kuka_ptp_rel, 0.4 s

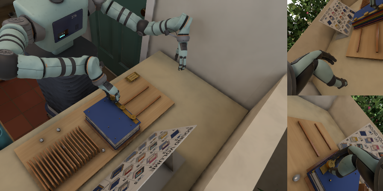R joints 110 64 -103 120 73 -67 106, 526 -131 98, 1 0 -100, 99 15 1, 12, tips 10 26 104, 21 54 105, 4 48 103. L joints 70 32 1 70 89 -116 13, 667 226 168, 0 0 -100, -73 68 0, 60, tips 13 -3 104, 18 -76 105, 4 -76 105. Torso joints 181. Base. Camera 913 -549 858, -30 55 -78, 81 58 10

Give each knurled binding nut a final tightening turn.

R: PTP_REL {A1 0.15, A2 0.26, A3 0.03, A4 0.39, A5 0.11, A6 -0.14, A7 0.13}
R: GRIP(14.1)
R: SET_thumb({thumb_x -12.8, thumb_y -20.1, thumb_z 6.6})
R: SET_index({index_x 3.0, index_y 16.3, index_z 5.7})
R: SET_middle({middle_x -0.8, middle_y 2.5, middle_z 0.5})
L: PTP_REL {A1 0.00, A2 -0.02, A3 -0.06, A4 0.18, A5 0.02, A6 -0.09, A7 0.19}
L: GRIP(59.6)
SET_base({forward 0.0, left 0.2, turn_left 0.04})
